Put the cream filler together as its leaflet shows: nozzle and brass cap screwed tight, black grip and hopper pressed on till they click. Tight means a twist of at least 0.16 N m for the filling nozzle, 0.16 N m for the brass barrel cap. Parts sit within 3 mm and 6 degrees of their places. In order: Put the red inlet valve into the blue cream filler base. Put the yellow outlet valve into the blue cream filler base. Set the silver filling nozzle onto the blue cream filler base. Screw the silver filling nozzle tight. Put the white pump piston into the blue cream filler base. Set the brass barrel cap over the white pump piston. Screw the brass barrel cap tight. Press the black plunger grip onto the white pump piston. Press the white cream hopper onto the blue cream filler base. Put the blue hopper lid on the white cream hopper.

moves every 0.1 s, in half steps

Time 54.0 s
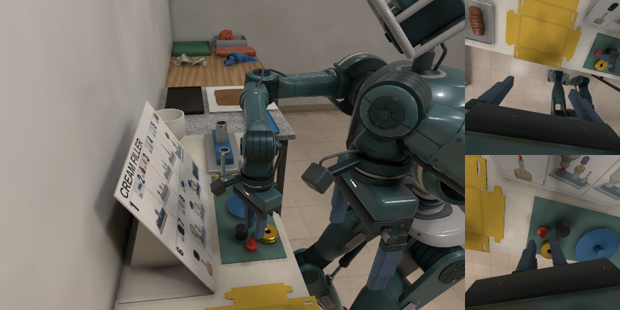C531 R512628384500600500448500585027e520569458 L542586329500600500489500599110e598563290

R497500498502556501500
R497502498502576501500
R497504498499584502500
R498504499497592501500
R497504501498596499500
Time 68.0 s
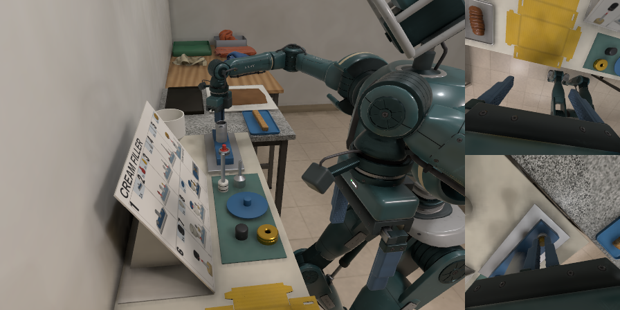C531 R491628521500600500548500588011e559571550 L542586329500600500489500599110e598562290

R500502500500500500514
hold
hold
hold
hold
hold
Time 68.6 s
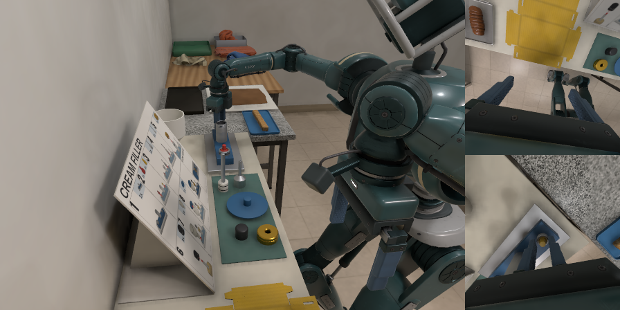C531 R491628521500600500548500588025e559571550 L542586329500600500489500599110e598562290

R500482500
R500460500498504499533
R500432496497518501500
R502414488500532500500
R506414469500540500500
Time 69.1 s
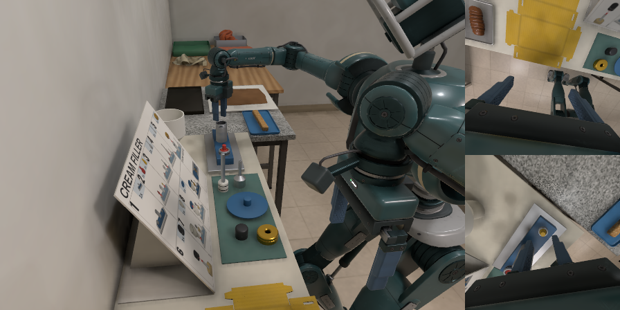C531 R491616520500600499558501581043e559569550 L542586329500600500489500599110e598562290

R511428449500544500500e485472489
R516458426500550500500e478476486
R521482406500554500500
R521498397498554499500
R522500391498558499500
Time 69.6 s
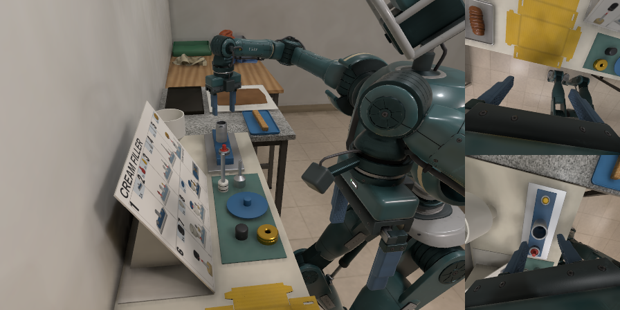C531 R496605500500600500588500548058e553564546 L542586329500600500489500599110e598563290

R522500391500560500500
R523500389500560500500
R524502392498558499500e451482456
R523504394497556501500e451478449
R523506394497554501500e451480445
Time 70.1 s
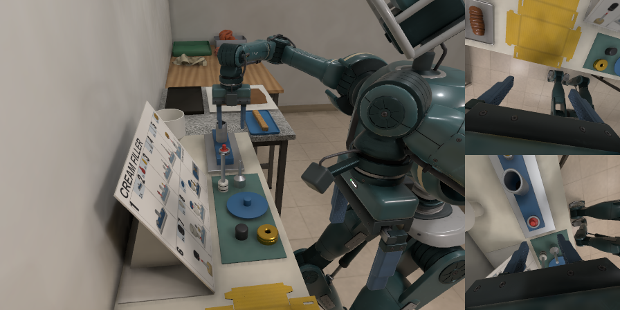C531 R502606471500600500600500497058e540560535 L542586329500600500489500599110e598563290

R523510394498552499500
R522518400498548499500
R520528412500544500500
R512532442500534500500
R505532471499524502500
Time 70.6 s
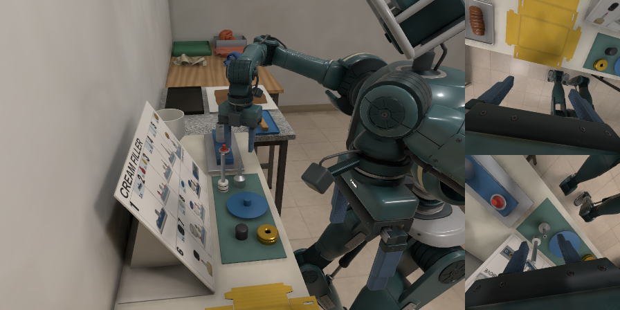C531 R507611448500600500590500457058e528558519 L542586329500600500489500599110e598563290

R500520491497512501500
hold
R500500500
hold
hold
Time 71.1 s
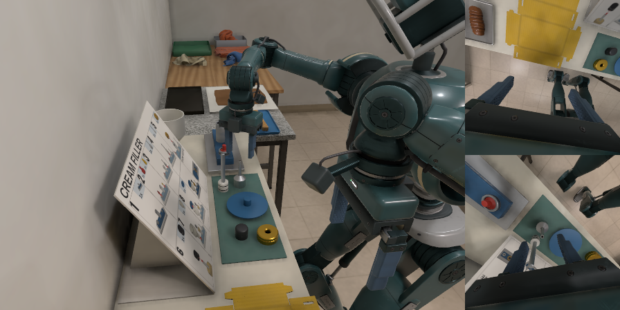C531 R507614447500600499588500452058e528559519 L542586329500600500489500599110e598563290

R501516503502500501500
R501536503502500501491
R500558500
R500572500e495524497
R500580500
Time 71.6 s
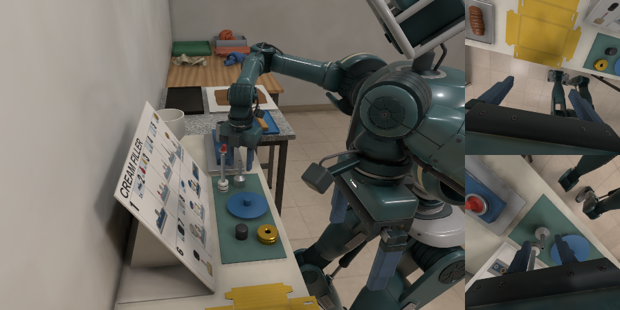C531 R507627447500600500588500452049e527563518 L542586329500600500489500599110e598563290

R500576500
R500562500
R500542500
R500522500
R500506500
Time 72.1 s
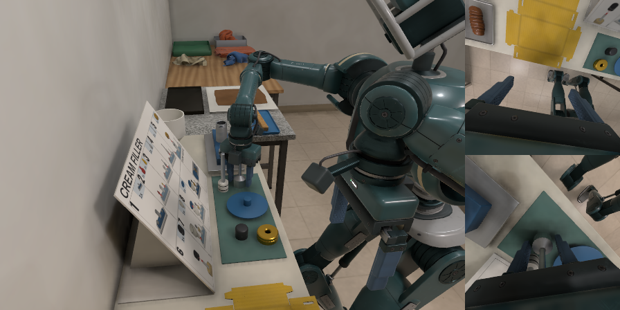C531 R507639447500600500588500452049e526570518 L542586329500600500489500599110e598563290

hold
R500498500500500500460
R500500500500500500460
R500500500500500500460
R500500500500500500465
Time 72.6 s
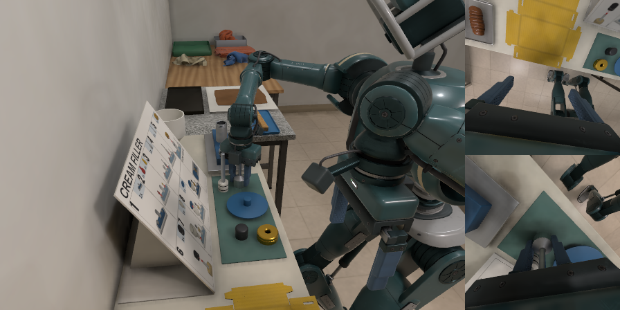C531 R507639447500600500588500452035e526570518 L542586329500600500489500599110e598563290

hold
hold
R500482500500496500500
R501458503500488500500
R498428512500472500500
R494408527501456498500
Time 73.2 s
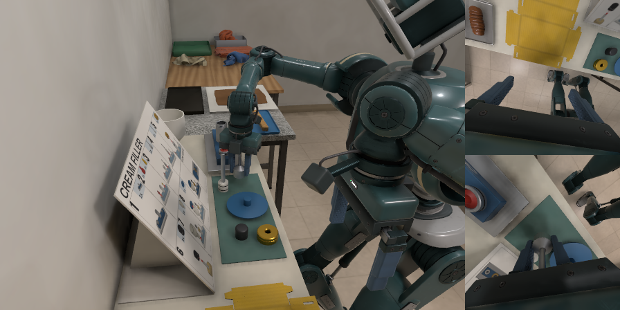C531 R507631448500600500592500462035e527566519 L542586329500600500489500599110e598563290

R489408549501444498500
R484418569500436500500
R480432588500430500500
R479446598503426499500
R478460605503422499500e554494555
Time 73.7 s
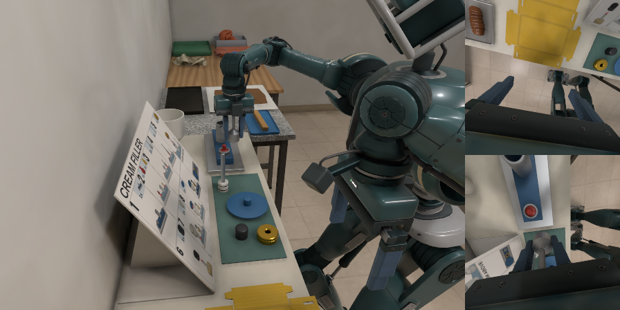C531 R502610470500600500597500526035e537561533 L542586329500600500489500599110e598563290

R476470608501420498500
R476478613501418498500
R476484613502420501500
R476490613502420501500
R476494613501420498500
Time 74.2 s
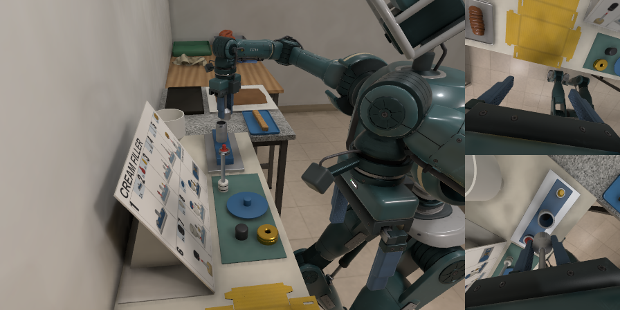C531 R496605499500600500555500584035e551564545 L542586329500600500489500599110e598563290

R476506613501424498500
R477520606502428501500
R481546586502434501500
R487566559502442501500
R491564532502454501500
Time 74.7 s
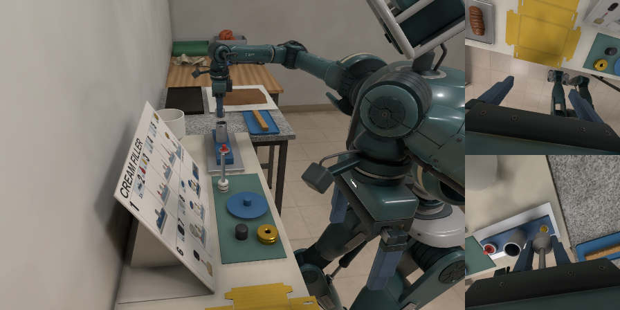C531 R491615521500600500499500600035e559568550 L542586329500600500489500599110e598563290

R496546511502470501500
R500524500500484500500e500500500
R501508498e498496499
Re498496499
hold
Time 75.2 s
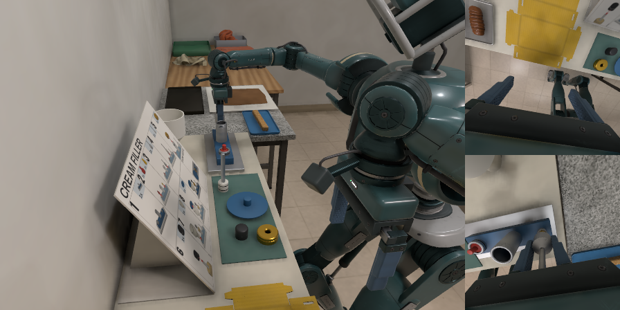C531 R491620522500600500489500599035e560569550 L542586329500600500489500599110e598563290

hold
hold
R500512500
R498524499
R498530499
R500530500
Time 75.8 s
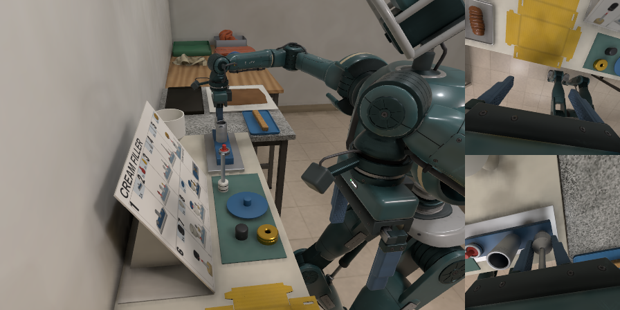C531 R491624521500600500489500599035e559570550 L542586329500600500489500599110e598563290

R500524500502500501500
R500516500
R500508500
hold
hold
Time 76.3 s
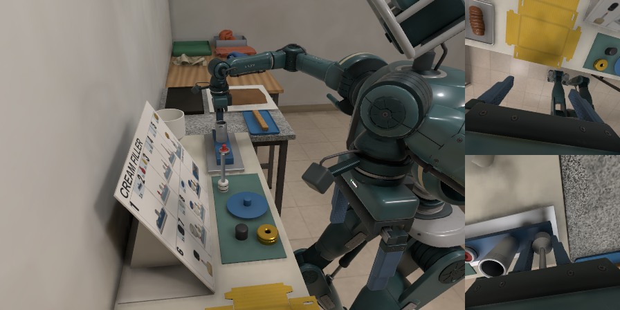C531 R491627521500600500489500599035e559571550 L542586329500600500489500599110e598563290

R500506500500548500500
R500506500500596500500
R500506500500616500500
R500506500499618502500e503496499
R500506500501620503500
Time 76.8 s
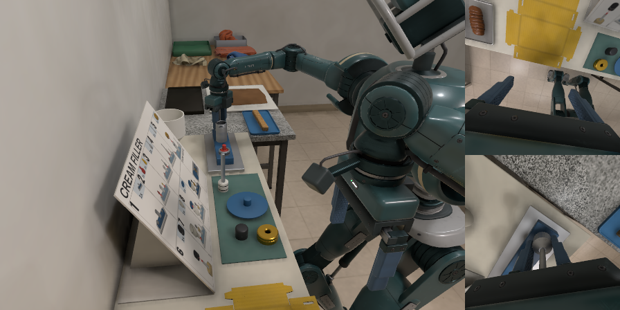C531 R491627521500600500560500580035e559571550 L542586329500600500489500599110e598563290

R500506500501618503500
R500506500499620502500
R500506500499620502500
R500506500499620502500
R500506500501618503500e503494499
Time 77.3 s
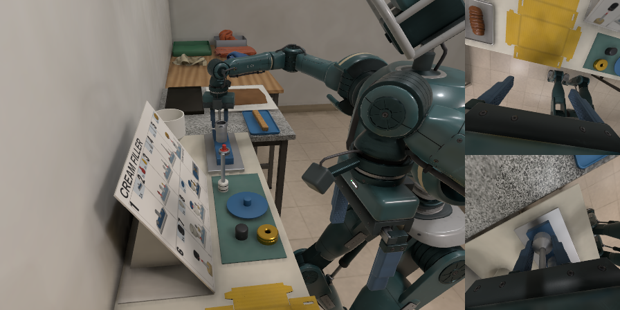C531 R491628521501600500597499476035e559571550 L542586329500600500489500599110e598563290

R500506500501620503500
R500506500501618503500
R502506501501618503500
R502506501501618503500
R502506501501618503500
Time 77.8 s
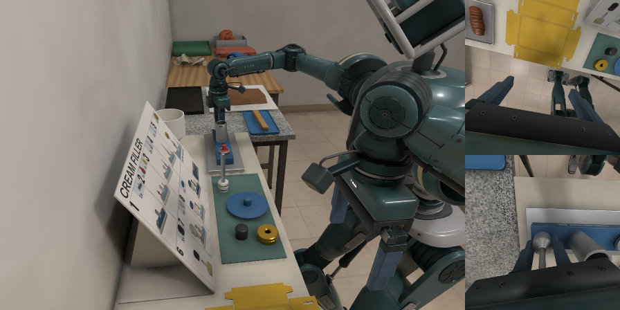C531 R491628521500600500535500406035e559571550 L542586329500600500489500599110e598563290

R502506501501618503500
R500506500502620501500e501494498
R500506500502620501500
R500506500502618501500
R500506500502620501500
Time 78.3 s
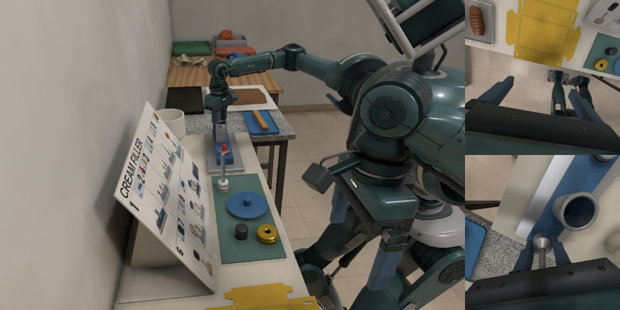C531 R491628521500600500427500431035e559570550 L542586329500600500489500599110e598563290

R500506500502620501500
R500506500502618501500
R500506500502620501500
R500506500502620501500e498498499
R500506500501618503500
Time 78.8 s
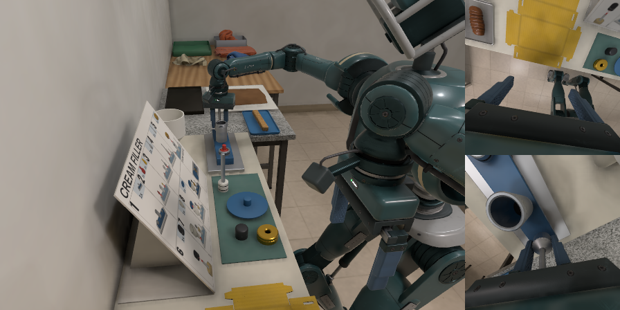C531 R491628521500600500405500530035e559571550 L542586329500600500489500599110e598563290

R500506500501612503500
R500506500502572501500
R500506500502530501500
hold
hold
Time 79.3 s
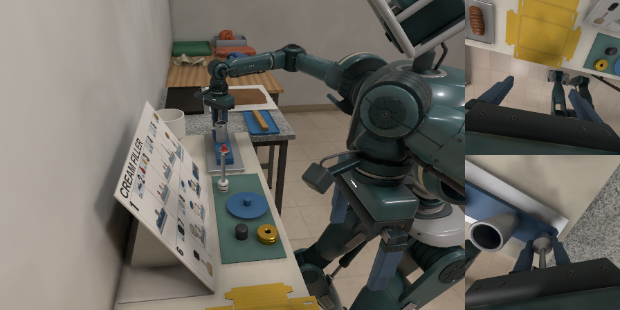C531 R491628521500600500426500567035e559571550 L542586329500600500489500599110e598562290

R500500500500500500500
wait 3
R500500500500500500515
R500500500500500500512
hold
hold
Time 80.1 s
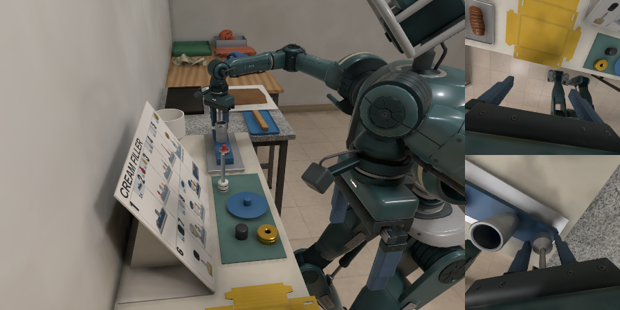C531 R491628521500600500426500567047e559571550 L542586329500600500489500599110e598562290

R500500500500496500500
R500502500502462501500
R500506500502420501500
R500506500500396500500
R500502500501390498500
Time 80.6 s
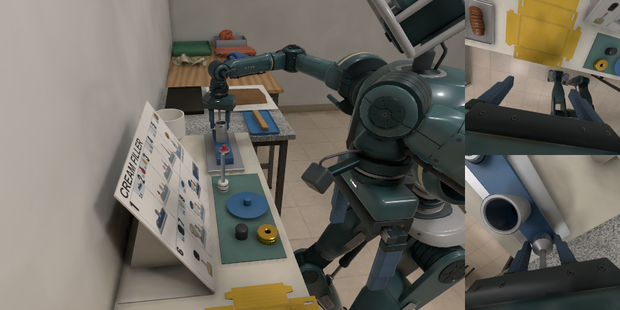C531 R491629521500600500401500516047e560572550 L542586329500600500489500599110e598562290

R500498500501388498500
R501500498501386498500
R500500500498388499500e501496498
R500500500498388499500
R500500500500388500500
